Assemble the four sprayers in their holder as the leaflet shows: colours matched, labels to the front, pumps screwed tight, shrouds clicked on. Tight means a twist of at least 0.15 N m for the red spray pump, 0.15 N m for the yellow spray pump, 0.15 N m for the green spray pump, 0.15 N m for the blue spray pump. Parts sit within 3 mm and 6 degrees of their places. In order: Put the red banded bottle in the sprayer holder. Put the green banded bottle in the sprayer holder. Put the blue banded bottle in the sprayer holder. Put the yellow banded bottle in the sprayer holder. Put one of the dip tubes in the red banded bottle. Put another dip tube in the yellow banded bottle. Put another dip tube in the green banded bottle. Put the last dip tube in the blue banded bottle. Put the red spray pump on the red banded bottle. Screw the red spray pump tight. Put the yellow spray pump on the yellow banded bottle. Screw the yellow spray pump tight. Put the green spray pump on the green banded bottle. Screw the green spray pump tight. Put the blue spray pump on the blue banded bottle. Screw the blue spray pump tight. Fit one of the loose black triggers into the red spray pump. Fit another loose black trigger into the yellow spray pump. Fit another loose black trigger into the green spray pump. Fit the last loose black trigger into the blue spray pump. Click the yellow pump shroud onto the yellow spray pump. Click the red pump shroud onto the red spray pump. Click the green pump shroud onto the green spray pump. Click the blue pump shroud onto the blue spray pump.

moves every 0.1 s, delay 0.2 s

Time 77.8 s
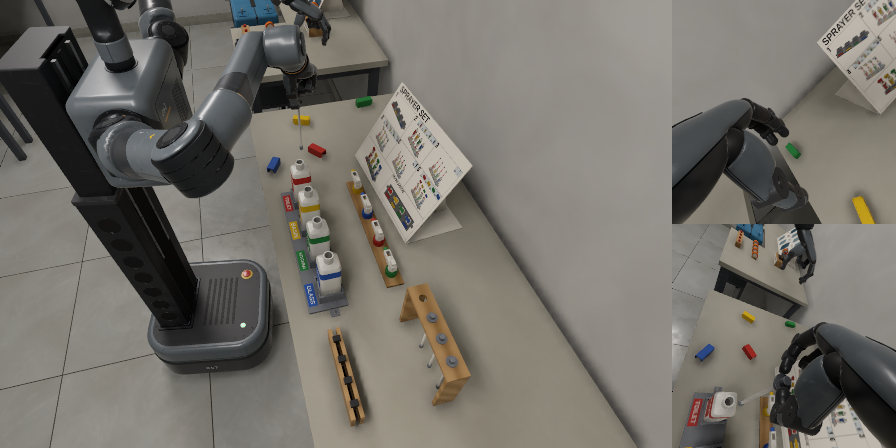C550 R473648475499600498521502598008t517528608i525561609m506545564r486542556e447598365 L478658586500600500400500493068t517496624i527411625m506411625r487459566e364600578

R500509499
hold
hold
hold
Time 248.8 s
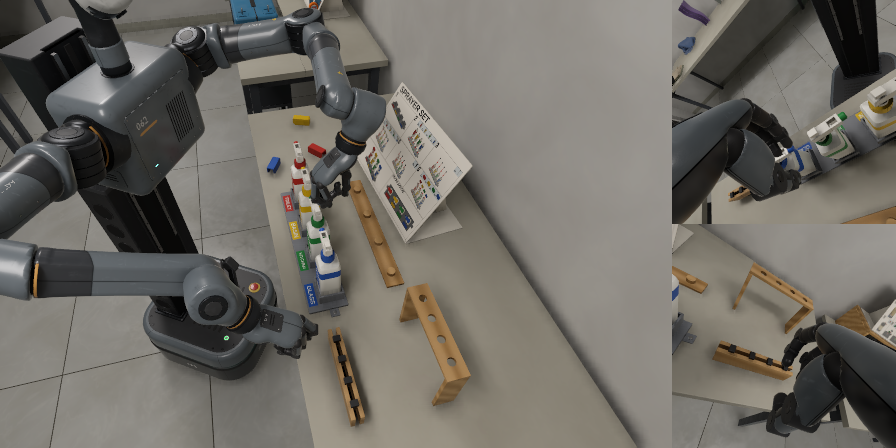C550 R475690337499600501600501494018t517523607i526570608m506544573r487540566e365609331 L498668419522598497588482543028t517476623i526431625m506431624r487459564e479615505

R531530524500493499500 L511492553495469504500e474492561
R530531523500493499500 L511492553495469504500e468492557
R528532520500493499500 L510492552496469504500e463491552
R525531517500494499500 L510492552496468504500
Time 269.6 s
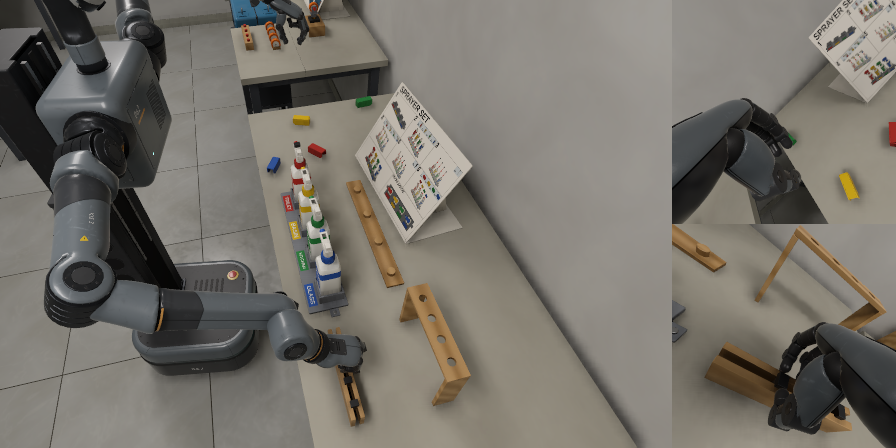C550 R501726341499600501599501512010t518526607i525562609m506544574r487540566e397639335 L462657585500600501400500492028t517476623i526431624m506431624r487460567e349602578

Rt500504500i500500499
Rt500500499i500498499
Rt500502499i500496498m500500499r500500498
Rt500504498i499493497m500500497r500500497
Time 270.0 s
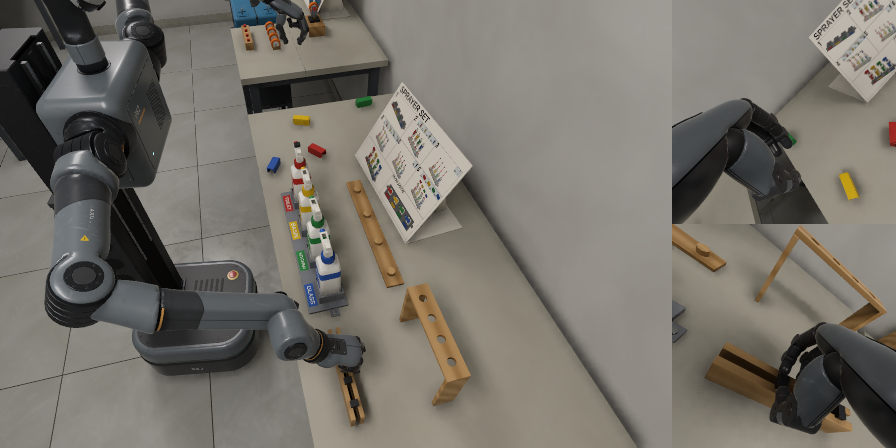C550 R501726341499600501599501512006t517529608i525560609m506544574r487540566e397639335 L462657585500600501400500492028t517476623i526431624m506431624r487460567e349602578

hold
R500499500t501506498i500493497m500500497r500500497
R500493500m500500497r500500497
R499485500m500500497
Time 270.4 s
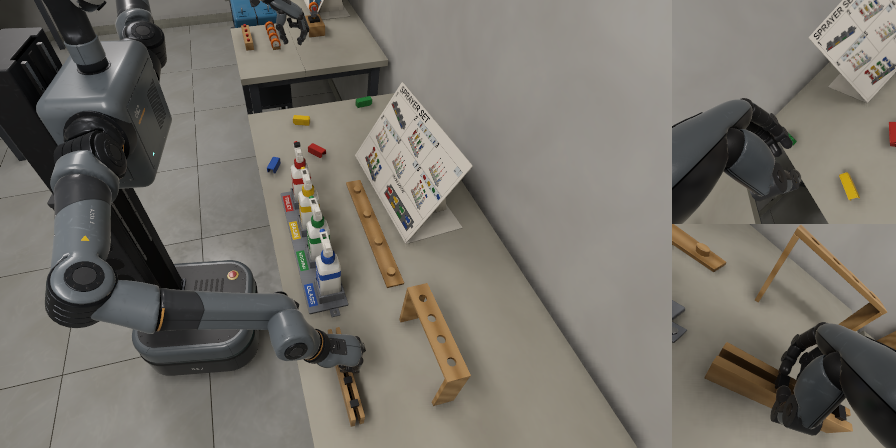C550 R501726341499600501599501512005t517530607i525559609m506544572r487540564e397639335 L462657585500600501400500492028t517476623i526431624m506431624r487460567e349602578

R499474500m500500497r500500497
R500465500m500500497
R500456501
R498450504m500500497r500501498
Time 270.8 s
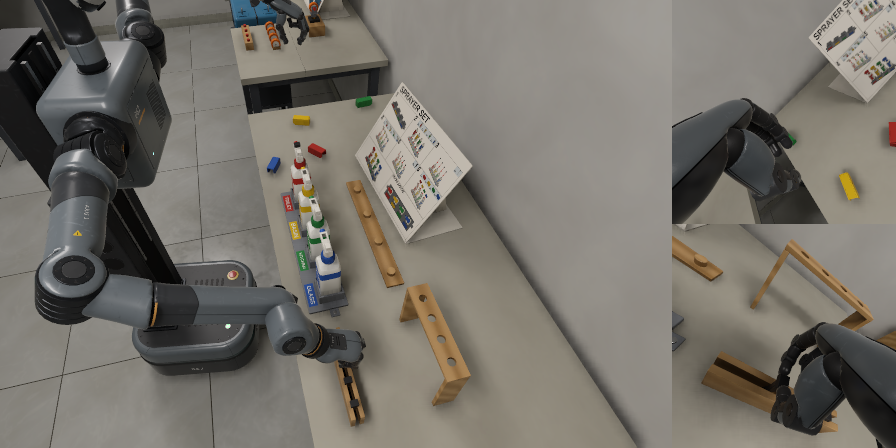C550 R501718341499600501599501512005t517530607i525558609m506544568r487540560e396635334 L462657585500600501400500492028t517476623i526431624m506431624r487460567e349602578

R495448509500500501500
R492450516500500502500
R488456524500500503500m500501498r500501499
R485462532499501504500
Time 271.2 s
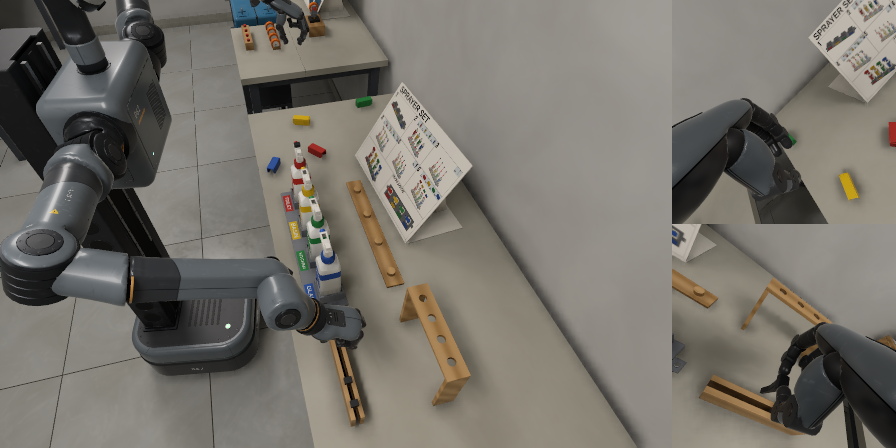C550 R499696344499600500599501512005t517530607i525558609m506544565r487541558e392620334 L462657585500600501400500492028t517476623i526431624m506431624r487460567e349602578

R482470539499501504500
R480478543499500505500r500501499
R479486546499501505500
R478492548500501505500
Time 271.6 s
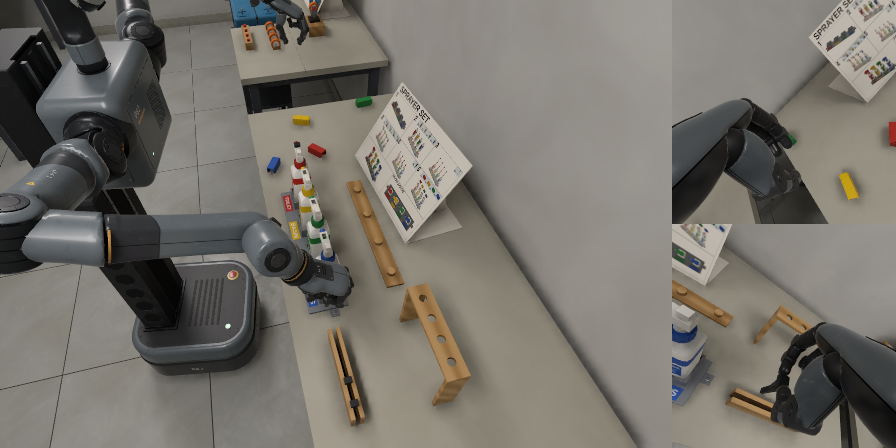C550 R492681359493600499599507511005t517530607i525558609m506545563r487542557e388606337 L462657585500600501400500492028t517476623i526431624m506431624r487460567e349602578

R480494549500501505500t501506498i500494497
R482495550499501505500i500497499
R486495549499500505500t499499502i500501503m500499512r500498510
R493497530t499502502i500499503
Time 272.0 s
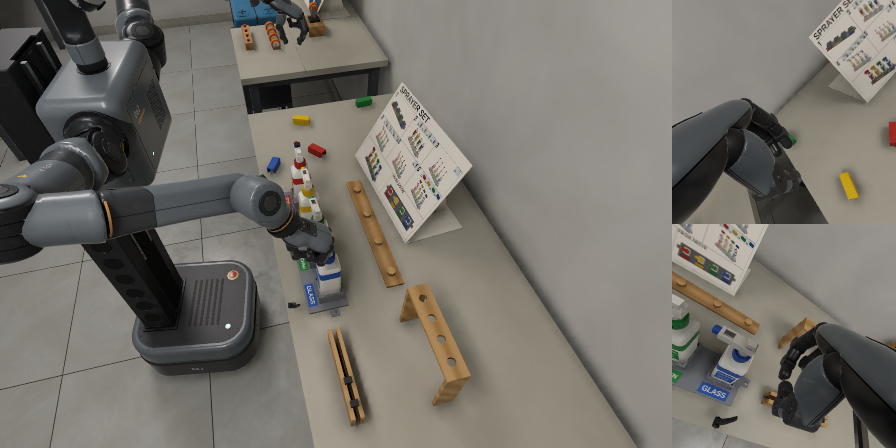C550 R482677381486599497599514509000t518536605i524552606m506545563r486543557e387603339 L462657585500600501400500492028t517476623i526431624m506431624r487460567e349602578

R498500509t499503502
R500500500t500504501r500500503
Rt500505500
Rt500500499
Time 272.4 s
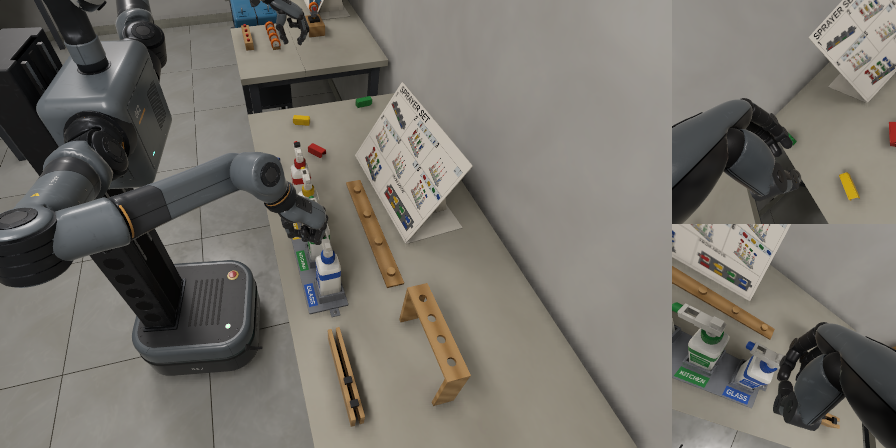C550 R479676391483598496598517509000t517538607i524551609m506544575r487541566e391611336 L463657585500600501400500492028t517476623i526431624m506431624r487460567e349602578

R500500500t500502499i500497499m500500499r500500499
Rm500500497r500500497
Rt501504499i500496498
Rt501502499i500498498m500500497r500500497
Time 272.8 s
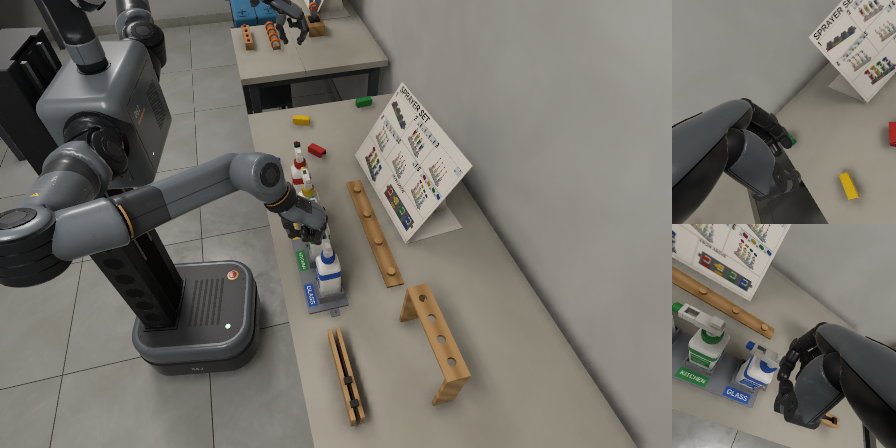C550 R479676391483598497598517509000t517539607i524550609m506544575r487540566e391611336 L462657585500600501400500492028t517476623i526431624m506431624r487460567e349602578

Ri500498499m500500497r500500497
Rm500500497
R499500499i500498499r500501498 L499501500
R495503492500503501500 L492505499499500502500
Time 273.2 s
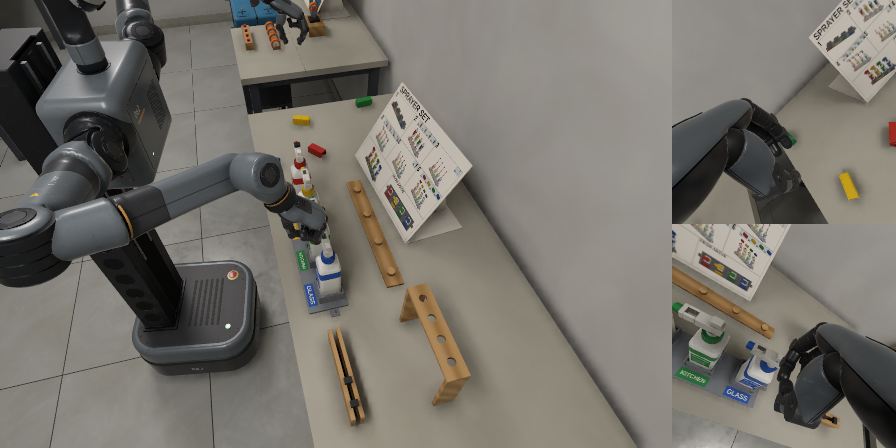C550 R479676391483598497598517509000t517539607i524550609m506544571r487541562e391611336 L462657585500600501400500492028t517476623i526431624m506431624r487460567e349602578

R491507484501505502500m500500499 L483511497497499505500
R486510477502507504500 L473519495495499507500
R482511472501509505500 L465525494494499509500
R481513469501510505500t500502499i500499499 L461527493494499511500
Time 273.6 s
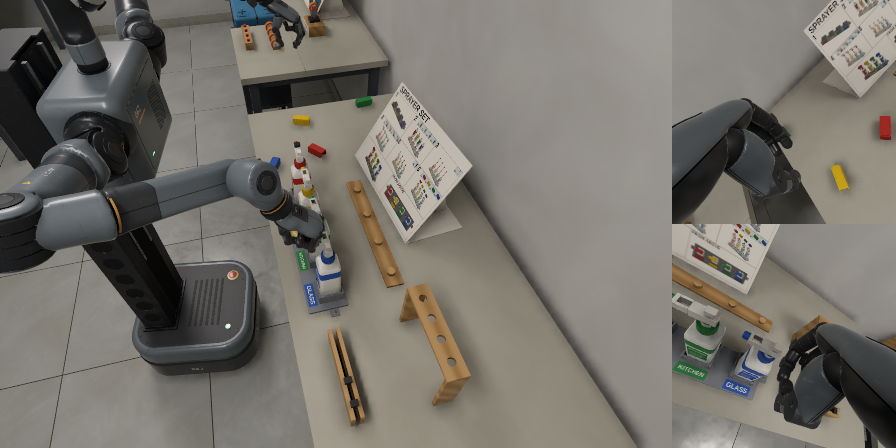C550 R476679386480598498598520504000t517539607i524550609m506544569r487541561e388606337 L457661584495600498401495491028t517476623i526431624m506431624r487460567e347602577

R482513469501510505500 L460529492494499512500
R483513469501509505500 L460529492493498512500
R483513469501509505500 L460529493493498512500
R482513469501509506500 L459530493494499512500e490499494
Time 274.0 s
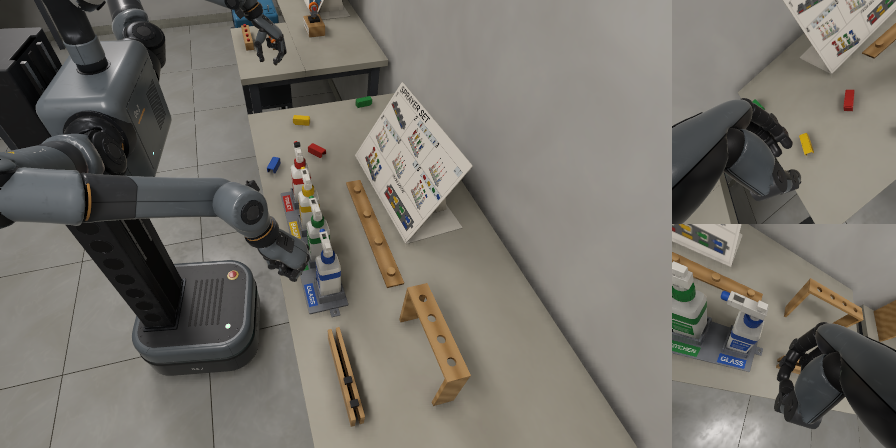C550 R468684373473596504596527490000t517539607i524550609m506544569r487541561e382593344 L439673581479597488403478491028t517476623i526431624m506431624r487460567e340600573

R482513469500509506500 L459530493494499512500
R482513469500509506500 L460529493494499512500
R482513469500509506500 L460529492494499512500
R483513469499509506500 L460530492494499512500
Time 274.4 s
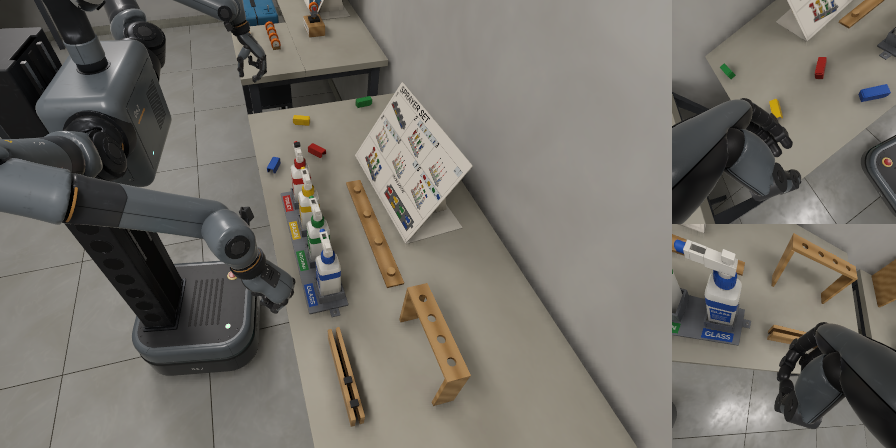C550 R460690359466594509591535477000t517539607i524550609m506544569r487541561e379588347 L420687577462590478409460492028t517476623i526431624m506431624r487460567e336599570

R482513469499509507500 L459530493494499512500
R482513469499509507500 L459530493494499512500
R483513470499508506500 L459530492494499512500e506501504
R485511474500507505500 L460530492494499512500
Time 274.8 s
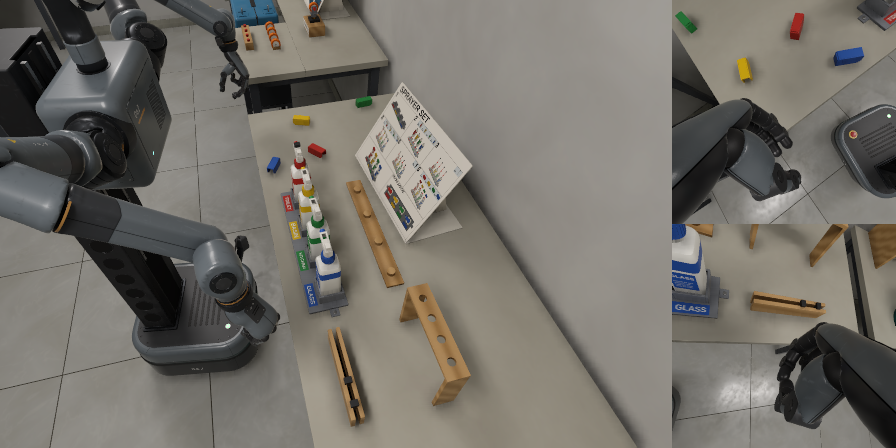C550 R452695346459590514583544465000t517539607i524550609m506544569r487541561e378587347 L402700573447579469418443495028t517476623i526431624m506431624r487460567e336597569

R487509479499506505500 L460530493494499511500
R493505488499504503500 L460530493495499511500
L462528493495499511500
R500500500 L469523495496499509500
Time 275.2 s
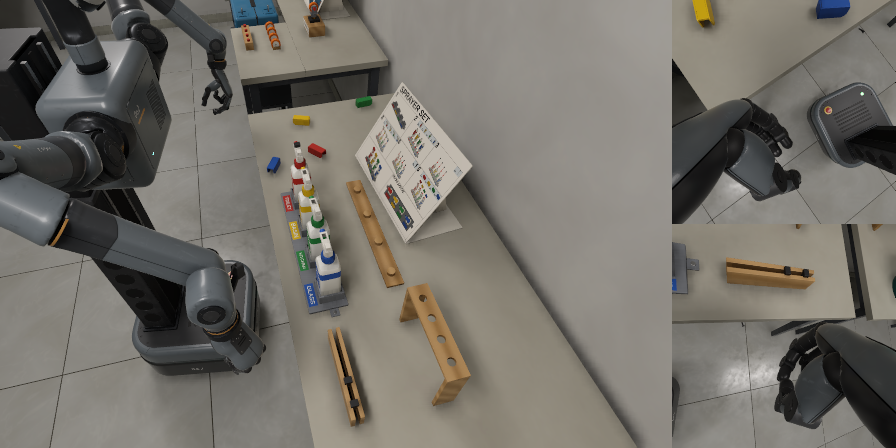C550 R445700335453587518575550456000t517539607i524550609m506544569r487541561e379589346 L383713570435565461429429500028t517476623i526431624m506431624r487460567e340597572

L477517496497500507500
L487509498
R500500500
Ri500498499
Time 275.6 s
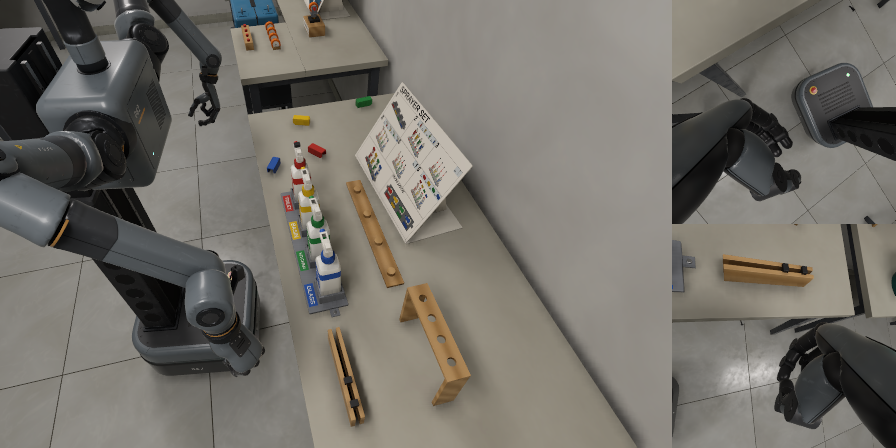C550 R445700335454587518575549456000t517539607i524550609m506544569r487541561e380589346 L370722567428554457439421504028t517476623i526431624m506431624r487460567e347600576

hold
hold
R500501500 L500501500
R500504500e500505500 L500504500e498506500
R500508500e500509500 L500508500e498510500
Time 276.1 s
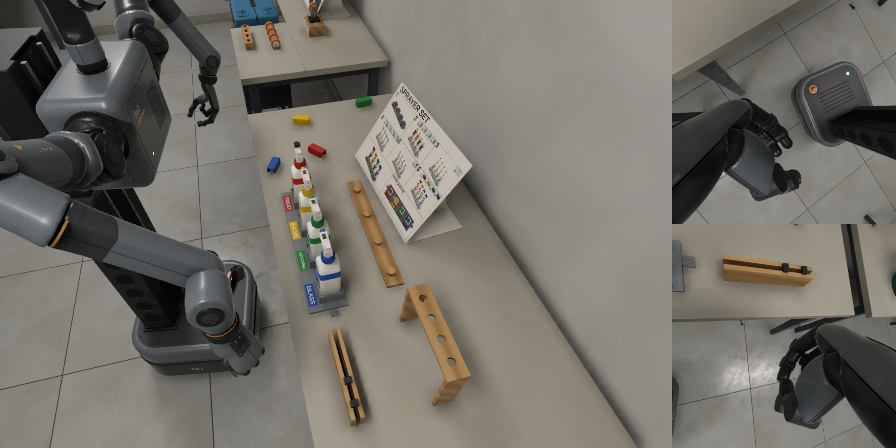C550 R445700335454587518575549456000t517539607i524550609m506544569r487541561e380589346 L370722567428554457439421504028t517476623i526431624m506431624r487460567e347600576

R500511500e500511500 L500510500e499512500
R500513500e500514500 L500513500e500514500
R500516500e500517500 L500517500e500517500
R500519500e500519500 L500520500e501519501
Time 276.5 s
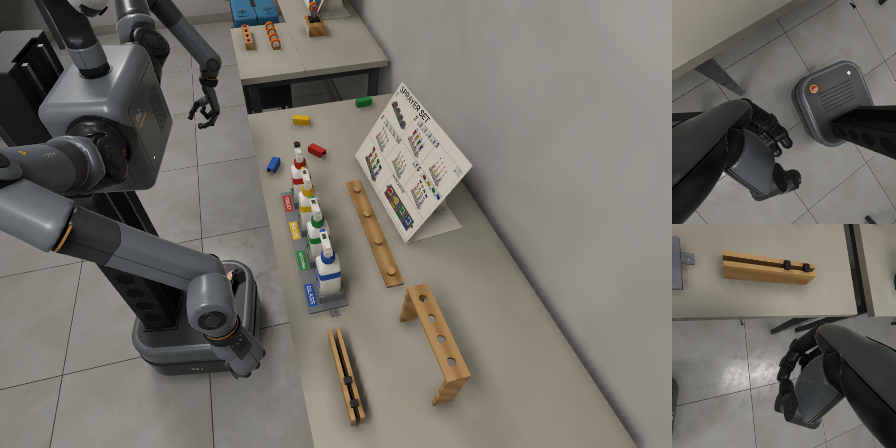C550 R445703335454587518575549456000t517539607i524550609m506544569r487541561e380592346 L370725567428554457439421504028t517476623i526431624m506431624r487460567e347603576

R500522500e501521499 L501522500e503521502
R500524500e502522499 L500523500e503522502
R500522500e501521500 L500521500e501521501
R500520500e500520500 L500520500e500520500
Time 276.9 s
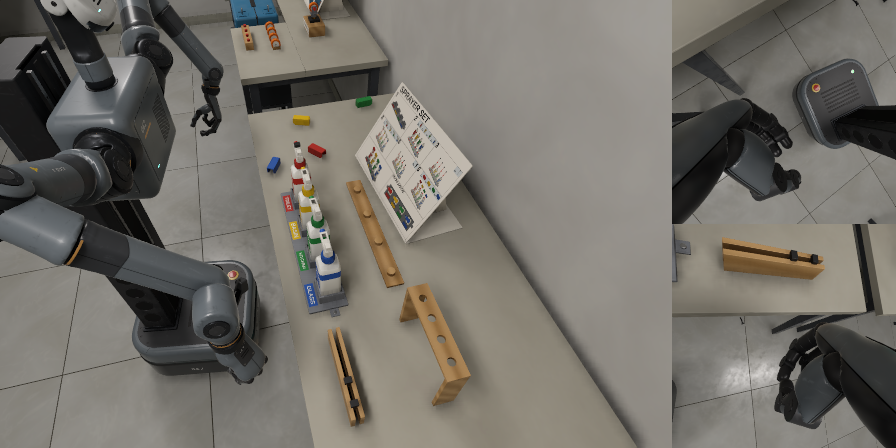C550 R445712335454587518575549456000t517539607i524550609m506544569r487541561e380601346 L370734567428554457439421504028t517476623i526431624m506431624r487460567e348612577

R500519500e500520500 L500520500e500520500
R500519500e500520500 L500519500e500520500
R500519500e500520500 L500519500e500520500
R500520500e500520500 L500520500e500520500
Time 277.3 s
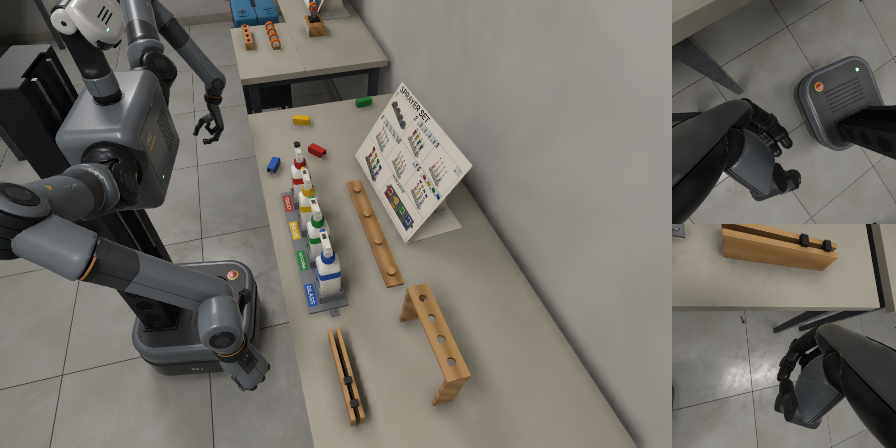C550 R445722335454587518575550456000t517539607i524550609m506544569r487541561e380610345 L370744567428554457439421504028t517476623i526431624m506431624r487460567e348621577

R500521500e501520500 L500521500e501521501
R500520500e500519500 L500520500e500520500
R500518500e499519501 L500518500e499519499
R500519500e500520500 L500519500e500520500
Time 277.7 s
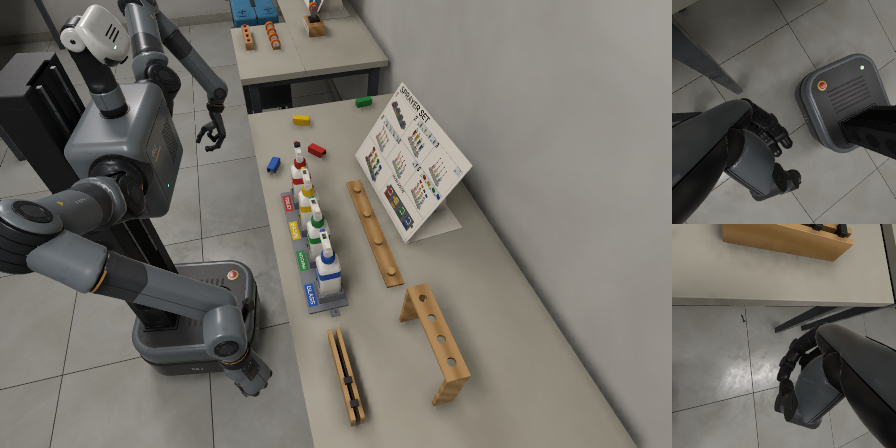C550 R445731335454587518575550456000t517539607i524550609m506544569r487541561e380619345 L370753567428554457439421504028t517476623i526431624m506431624r487460567e348630577

R500520500e500520500 L500520500e500520501
R500519500e500519500 L500519500e500520500
R500519500e500519500 L500519500e500519500
R500519500e500519500 L500519500e500519500
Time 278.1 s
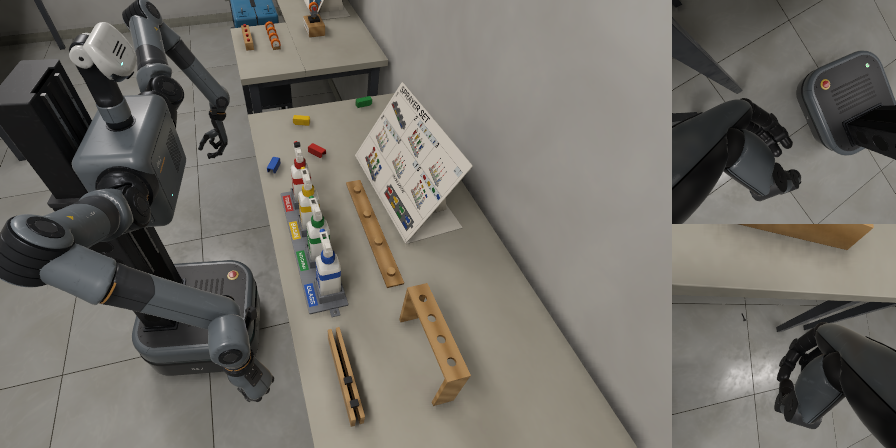C550 R445739335454587518575549456000t517539607i524550609m506544569r487541561e380627345 L370762567428554457439421504028t517476623i526431624m506431624r487460567e348639577

R500519500i500499499e500519500 L500519500e500520500
R500519500e500519500 L500519500e500520500
R500519500e500519500 L500519500e500519500
R500519500e500519500 L500519500e501519500
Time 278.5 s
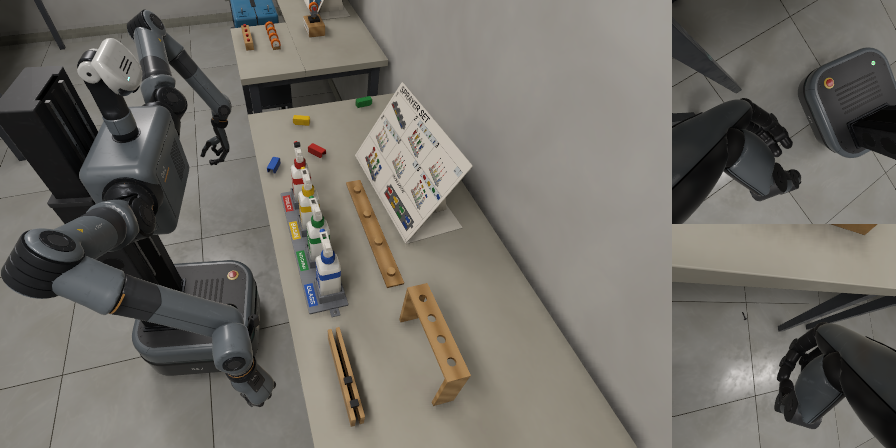C550 R445748335454587518575549456000t517539607i524550609m506544569r487541561e380636345 L370770567428554457439421504028t517476623i526431624m506431624r487460567e348647577

R500519500e500519500 L500519500e500519500
R500519500e500519500 L500519500e500520500
R500519500i500498499e500519500 L500519500e500519500
R500519500e500519500 L500519500e500519500
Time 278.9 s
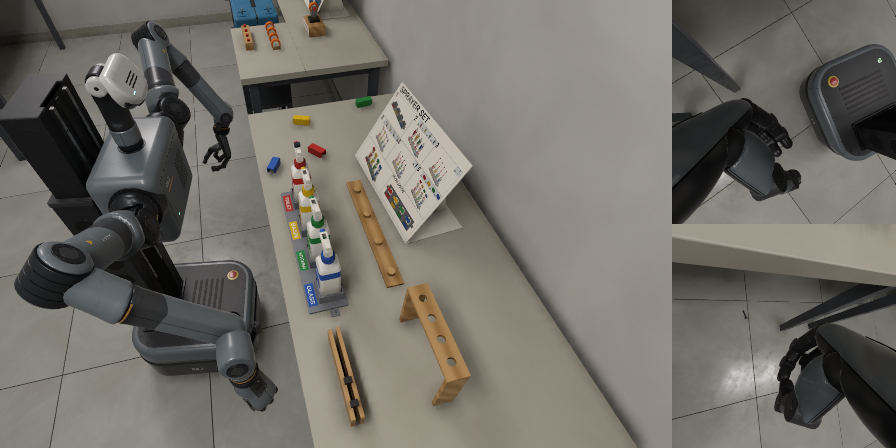C550 R445756335454587518575549456000t517539607i524550609m506544569r487541561e380645345 L370779567428554457439421504028t517476623i526431624m506431624r487460567e348656577

R500518500e500519501 L500518500e500519500
R500518500e499519501 L500518500e499519499
R499520500e500520500 L500520500e499520500
R499519500e500519500 L500519500e500520500
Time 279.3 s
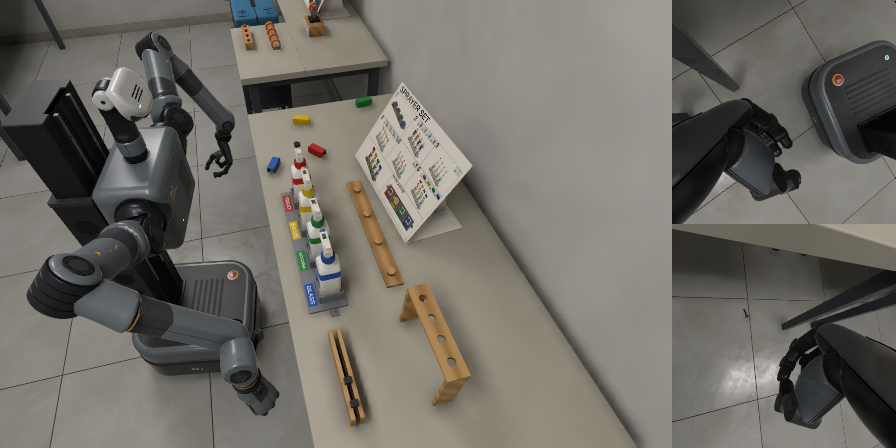C550 R445765335454587518575549456000t517539607i524550608m506544569r487541561e380653345 L370787567428554457439421504028t517476623i526431624m506431624r487460567e348664577

R500519500e500519500 L500519500e500519500
R500520500e500520500 L500520500e501520500
R500520500e500520500 L500520500e500520500
R500519500e500520500 L500519500e499520500
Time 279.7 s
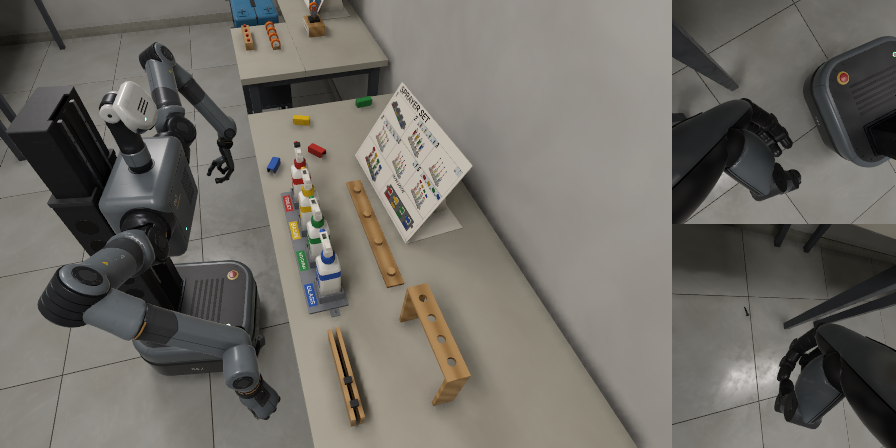C550 R445774335454587518575549456000t517539607i524550608m506544569r487541561e380662345 L370796567428554457439421504028t517476623i526431624m506431624r487460567e348673577

R500519500e500520500 L500519500e500520500
R500520500e500520500 L500520500e500520500
R500521500e501520500 L500520500e500521500
R500520500e501520500 L500520500e500520500
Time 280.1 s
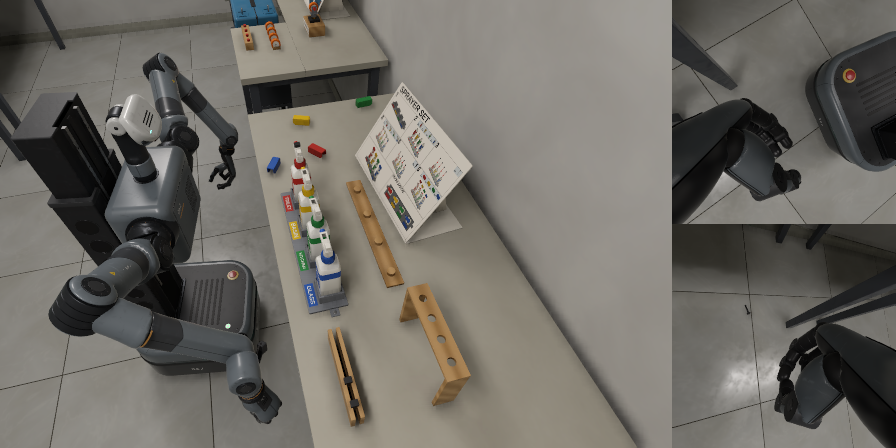C550 R445782335454587518575549456000t517539607i524550608m506544569r487541561e380671345 L370805567428554457439421504028t517476623i526431624m506431624r487460567e348682577

R500519500e500520500 L500519500e500520500
R500518500e500519500 L500519500e500519500
R500518500e500518500 L500518500e500519500
R500516500e499517501 L500516500e498517499
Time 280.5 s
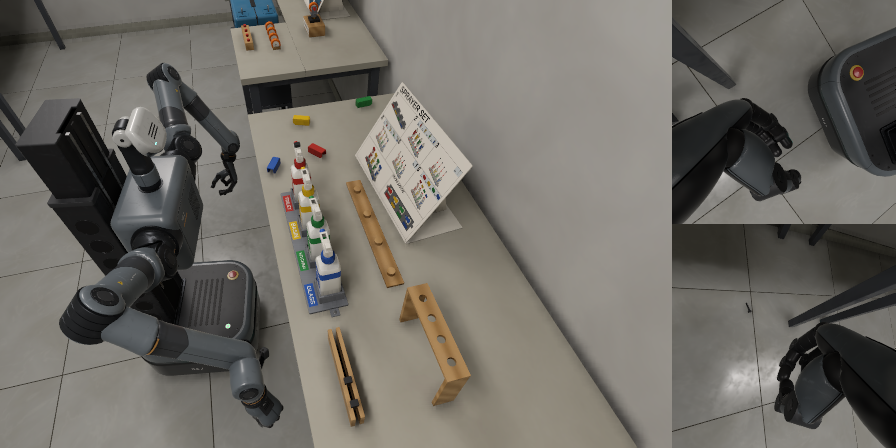C550 R445791335454587518575550456000t517539607i524550608m506544569r487541561e380680345 L370813567428554457439421504028t517476623i526431624m506431624r487460567e348691577

R500513500e498516502 L500512500e495516497
R500509500e498512502 L500509500e497512497
R500506500e500507501 L500506500e500507499
Le501503501
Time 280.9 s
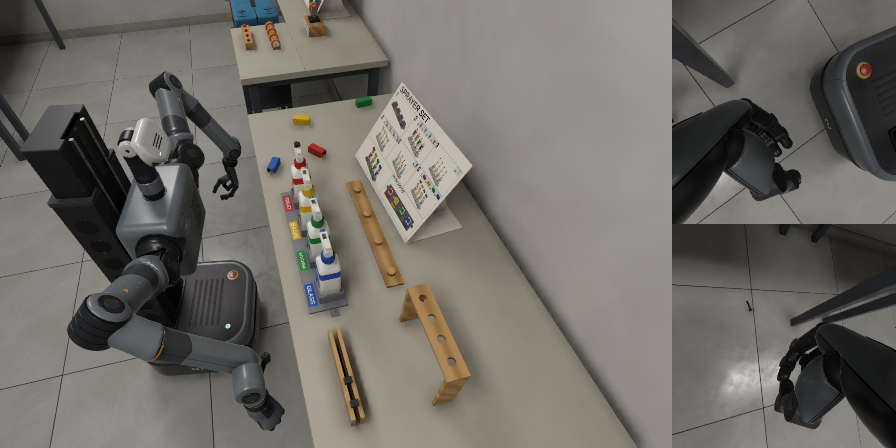C550 R445798335454587518575549456000t517539607i524550608m506544569r487541561e380687346 L370820567428554457439421504028t517476623i526431624m506431624r487460567e347698576

R500501500
hold
hold
hold
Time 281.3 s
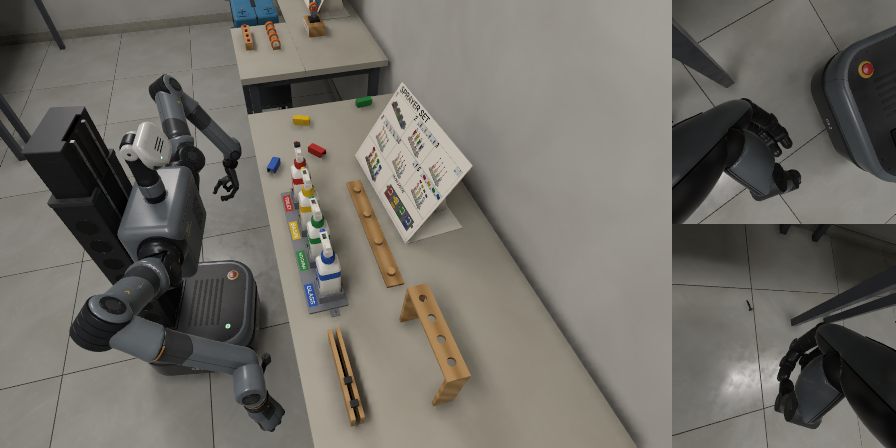C550 R445800335454587518575549456000t517539607i524550608m506544569r487541561e380689346 L370822567428554457439421504028t517476623i526431624m506431624r487460567e346700576

R500501500 L500502500
R500504500e500505500 L500505500e500505500
R500509500e499510500 L499509500e500510500
R500514500e499515500 L500513500e499514499
R500519500e500519500 L500518500e500519500
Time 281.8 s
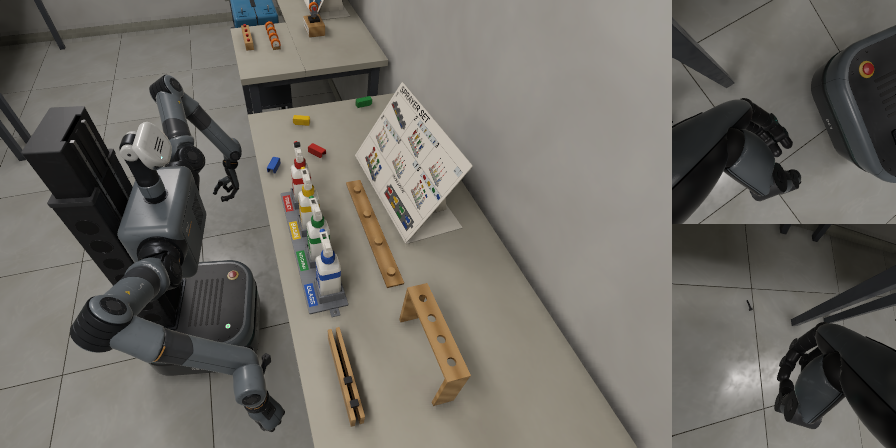C550 R445801335454587518575549456000t517539607i524550608m506544569r487541561e380689346 L370823567428554457439421504028t517476623i526431624m506431624r487460567e347701576

R500523500e501522499 L500523500e502522502
R500525500e502523498 L500526500e505523503
R500524500e502522499 L500524500e504522502
R500522500e501521500 L500521500e500521500
